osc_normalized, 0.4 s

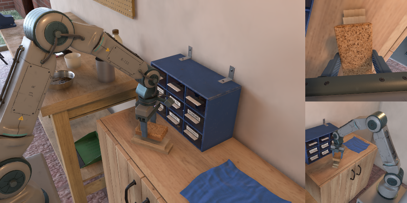R 543 76 77, 1 -1 -100, -83 -55 0, 62. Camera 146 -629 716, 43 73 -54, 86 -51 -1

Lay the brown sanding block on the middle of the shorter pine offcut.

[0.000, 0.001, -0.022, 0.001, -0.001, -0.011, 0.05]
